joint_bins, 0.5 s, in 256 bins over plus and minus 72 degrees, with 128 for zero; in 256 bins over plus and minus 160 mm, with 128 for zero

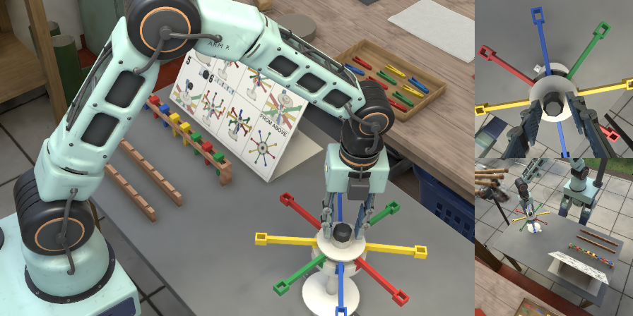R joints 14 27 -12 102 6 52 -82, 473 -192 223, -1 0 -100, 80 -59 -1, 44. Torso joints 393. Base. Camera -121 -688 1152, 41 57 -71, 82 -58 0

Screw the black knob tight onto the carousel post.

143 127 147 128 117 128 38 82 128 128 128 128
